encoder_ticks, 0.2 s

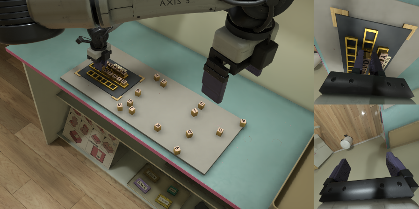R joints 113 4 -98 57 112 -97 53, 607 6 689, 0 0 -100, 0 100 0, 94. L joints -24 48 -92 104 -30 -60 117, -166 242 60, 0 0 -100, -17 99 0, 19. Torso joints 730. Base. Camera 825 -394 1082, -47 48 -74, 67 74 6
3329,2097,934,2697,3325,942,2647,94,1773,2597,1006,3230,1708,1367,3379,19,730,0,0,2048

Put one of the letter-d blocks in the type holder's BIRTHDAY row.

3329,2097,934,2697,3325,942,2647,94,1774,2596,1006,3227,1708,1369,3379,0,730,0,0,2048
